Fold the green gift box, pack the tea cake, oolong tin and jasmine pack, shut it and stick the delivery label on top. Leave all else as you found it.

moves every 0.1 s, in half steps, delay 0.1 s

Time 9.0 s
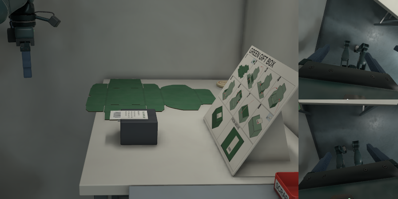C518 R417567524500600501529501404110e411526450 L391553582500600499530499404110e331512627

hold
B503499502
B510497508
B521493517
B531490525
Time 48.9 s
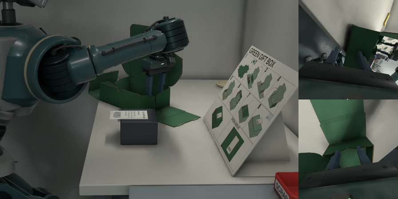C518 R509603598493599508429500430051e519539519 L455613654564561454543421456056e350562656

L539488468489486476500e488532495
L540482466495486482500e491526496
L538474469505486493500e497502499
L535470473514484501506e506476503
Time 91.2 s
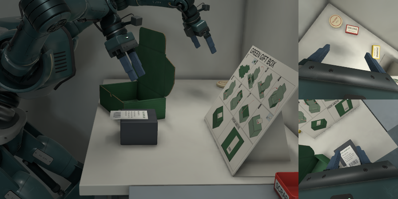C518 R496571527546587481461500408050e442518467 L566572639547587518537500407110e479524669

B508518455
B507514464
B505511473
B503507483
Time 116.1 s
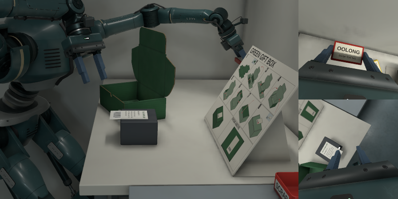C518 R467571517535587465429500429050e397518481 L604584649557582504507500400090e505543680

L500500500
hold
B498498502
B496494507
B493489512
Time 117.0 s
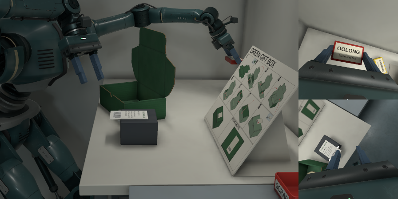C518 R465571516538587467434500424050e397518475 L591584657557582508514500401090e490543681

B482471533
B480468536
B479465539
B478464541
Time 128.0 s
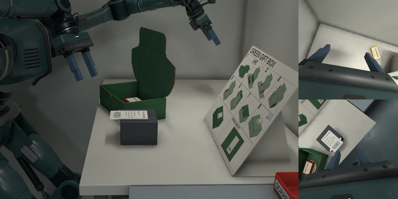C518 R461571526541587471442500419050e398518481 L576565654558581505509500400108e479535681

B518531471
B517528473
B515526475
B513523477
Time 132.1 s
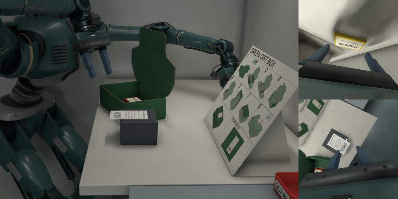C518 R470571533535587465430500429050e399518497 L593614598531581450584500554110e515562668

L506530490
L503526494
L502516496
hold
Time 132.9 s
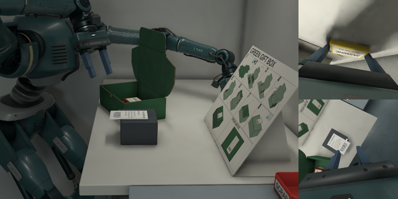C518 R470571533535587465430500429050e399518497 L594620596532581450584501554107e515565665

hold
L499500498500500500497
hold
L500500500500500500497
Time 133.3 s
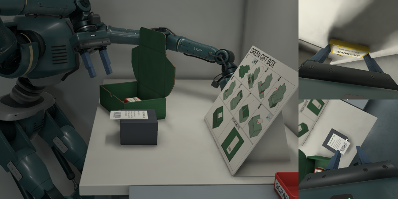C518 R470571533535587465430500429050e399518497 L594620596532581451584500554100e515565665

hold
L501500502500500500497
hold
L500500500500500500497
hold
L500500500500500500497
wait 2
L500472500
L501444502
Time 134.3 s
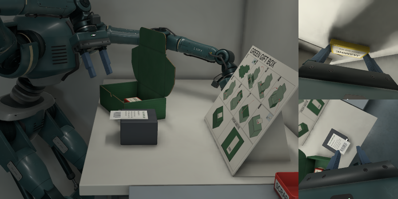C518 R470571533535587465430500429050e399518497 L594620596532581451584500554099e515564665

L500430504
L499432510
L497430518500498500500
L494426526
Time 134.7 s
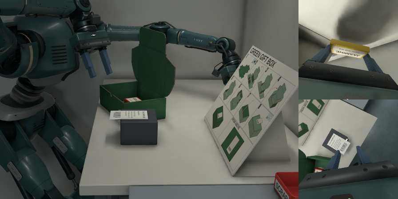C518 R470571532535587465430500429050e399518497 L594605598532581451584500554099e515557669

L494426529500498500500
L495432528500496500500
L496458516
L499486505
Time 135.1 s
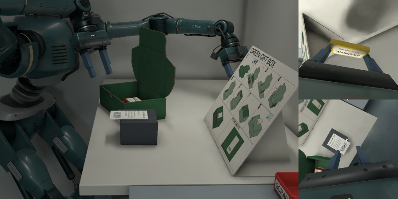C518 R470571533535587465430500429050e399518497 L593590604534581452582500557099e514550674

hold
hold
L500500500
B499498503
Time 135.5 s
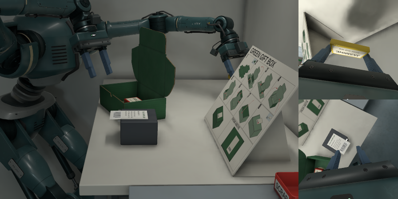C518 R470571533535587465430500429050e399518497 L593589604533581452583500556099e514550674

B498494509
B497490516
B496486522
B495482527
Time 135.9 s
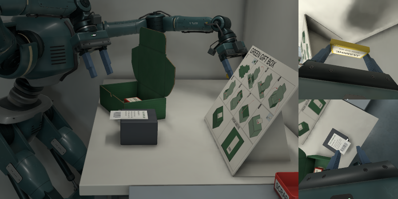C518 R471571533537587466433500426050e402518494 L591589609535581453580500560099e509550676

B494479532
B493476538
B493473543
B492470548
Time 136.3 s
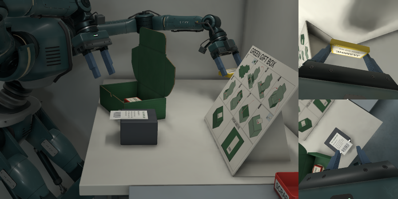C518 R473571532540587471441500419050e409518486 L584589622540581457573500569099e495550679

B491467551
B490465555
B491464557
B491462559
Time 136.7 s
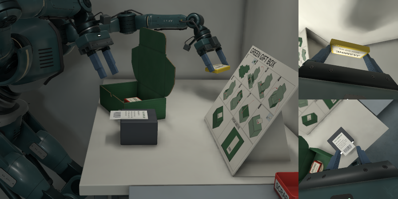C518 R477571533545587478455500411050e421518477 L572589639547581464561500579099e474550681

B490461560
B490461560
B490461561
B490461561
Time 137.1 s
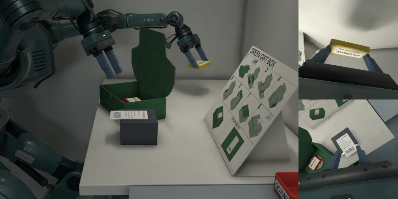C518 R481571534548587486472500404050e436518469 L555589656552581474545500589099e451550679

B490462559
B490464557
B491466554
B492468551
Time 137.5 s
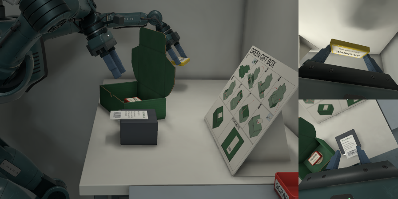C518 R484571536550587495489500401050e452518464 L536589669556581483529500596099e430550674

B492470547
B493473542
B493476537
B494479532
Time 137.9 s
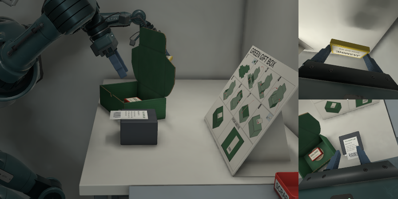C518 R487571537550587501503500400050e464518462 L520589676558581491516500599099e415550667

B495483527
B496487521
B497491515
B498495508
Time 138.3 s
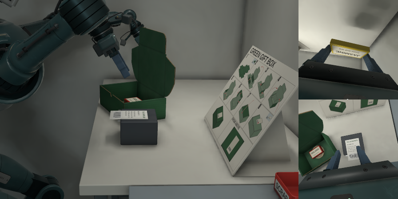C518 R488571538550587505509500400050e470518461 L512589679558581495510500600099e407550663

hold
hold
L463500496500492500500
L424500488500484500500
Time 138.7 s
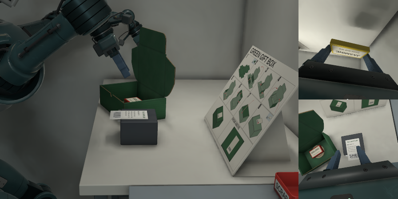C518 R488571538550587505510500400050e470518461 L509589678558581496507500600099e403550665

L400500486500478500500
L395500482500478500500
L397502476500478500500
L399502472498476501500
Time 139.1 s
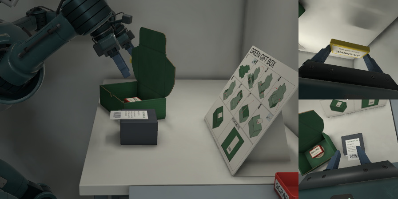C518 R488571538550587505510500400050e470518461 L487589675559581506491499600099e379547673

L408500460498474501500
L418500445498474501500
L432500429500472500500e463492500
L443500417500472500500e487486498
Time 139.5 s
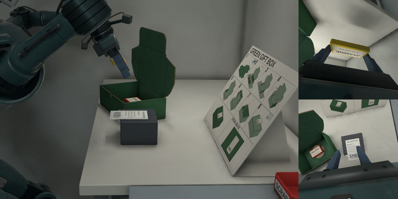C518 R488571538550587505510500400050e470518461 L469589663557581517471500596099e366547675

L458500411500474500500e516482496
L475502408501476502500e544476493
L498502407501482502500e571470487
L520502406e586468481
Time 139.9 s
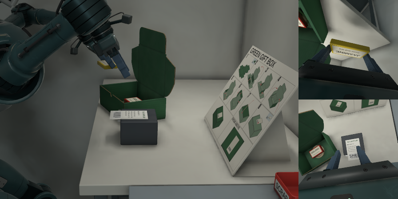C518 R488571538550587505510500400050e470518461 L464589643553581527456499590099e374542673

L536502406e597470472
L549504408e604472461
L556504408
L557504406
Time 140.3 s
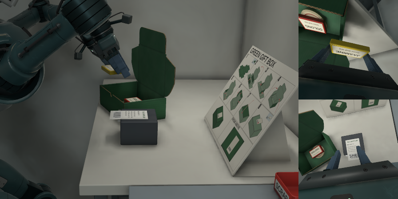C518 R488571538550587505510500400050e470518461 L474590623552581527455499589099e396536665

L555502407
L555502407e588488432
L553510415e578494430
L550518426e567504436
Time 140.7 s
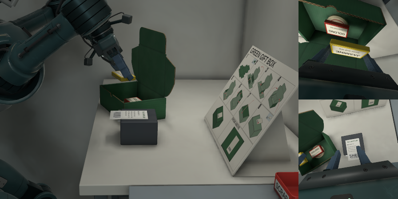C518 R488571538550587505510500400050e470518461 L485591603552581527455499589099e416535650

L541534451
L531554482
L522562501
L515556505
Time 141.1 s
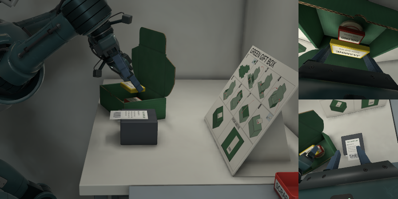C518 R488571538550587505510500400050e470518461 L493602597552581527455500589099e424540644

L506546503
L503538501
L500524500
L500510500
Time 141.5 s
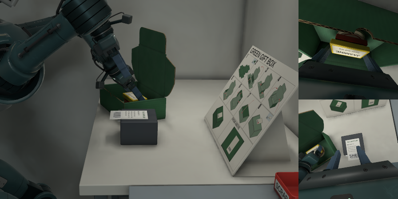C518 R488571538550587505510500400050e470518461 L494610597552581527455500589099e426545644

hold
hold
L500502500
L500504500500500500511
hold
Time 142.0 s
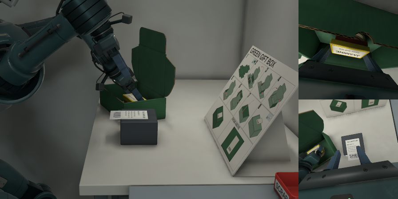C518 R488571538550587505510500400050e470518461 L494611597552581526455500589104e426545644

hold
hold
R503500501504504502500 L498492501
R524502505521520513500 L494460497
R547502510542536525503 L487428494e484456504
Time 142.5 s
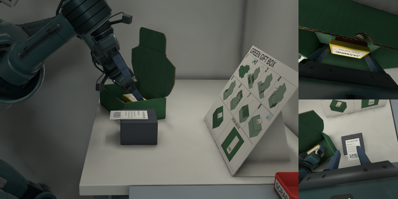C518 R488571539548587506507503400050e471520460 L493609597552581526455500589110e425544644

R557504511552544530500 L482422501e477450508
R558504513552546530504 L479430516501502497497
R556506514552546530500 L475450544502506492500
R556506517552546530500 L474470568502510487497
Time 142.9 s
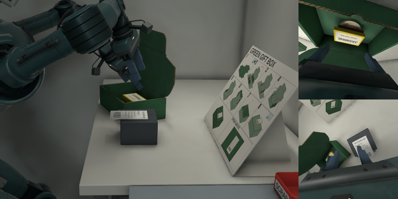C518 R501572541533591526471536412054e472531452 L489593599554580526457500590107e418535649

R556508517552546530500 L472482585503514485497
R555508519552546530500e497532479 L471486590503514485500
R555508519552546530500 L470488593503514485497
R553510520552546530504 L470488593503514485500e387522560
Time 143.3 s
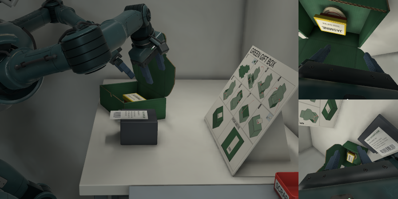C518 R513573545526582551434553447054e472539447 L483589617565573522466503594101e397539666

R553512520552546530500 L469490591503514485497e383526549
R553512520552546530504 L469488591503514485500
R552512523552546530500 L470488593503512485497
R552512526552546530500 L474488588503512485500
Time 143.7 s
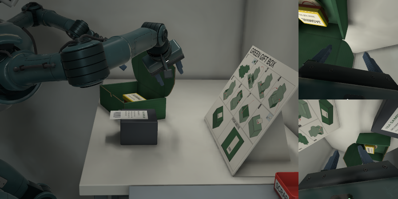C518 R525576549530565570412546495059e472545445 L477587638576564516476504597095e371546674

R552512526552546530500e508510507 L490488579504514484497
R549514525551546529503e510498513 L506490568504516484500
R540512526544540525500e513502515 L522490547503516482497
R530508524538532522500e517526513 L533490530503514482500
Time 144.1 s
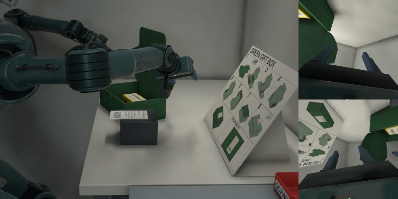C518 R536579555543544578410520539062e474547448 L475584654584553508488504599089e358552675

R525506523532528521500e518548511 L540490521503514482497
R519506512521520513500e511540507 L557490518504518479500
R509500504509508504500 L572488517505522476497
L553492509505516481500
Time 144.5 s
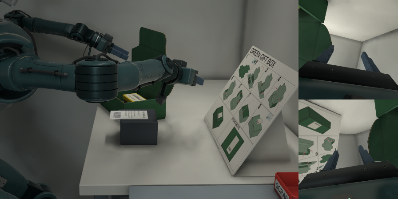C518 R540580559552535578417500555062e477554449 L486582659592540499501502600083e364552676

L521496504501506490497
hold
L498498501500500500497
hold
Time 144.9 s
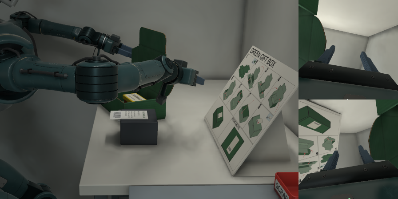C518 R540580559552534578417500555062e477553449 L491581660594534494506500600077e365553676

L500500500500500500497
hold
L500500500500500500497
hold
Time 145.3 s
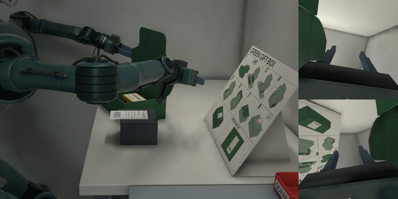C518 R540580559552534578417500555062e477553449 L491581660594534494506500600071e365553676

L500500500500500500497
hold
L500500500500500500497
R500500504 L501500497500500500494
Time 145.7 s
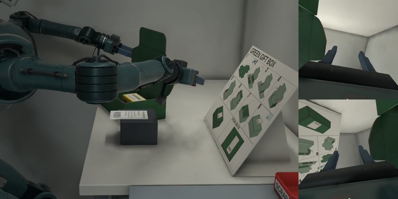C518 R540580559552534578417500555062e477553449 L491581660594534494506500600065e365553676

R499500510 L503500494
R494500517 L507502484
R485500527 L509500472
R477500525 L504498468e513502499
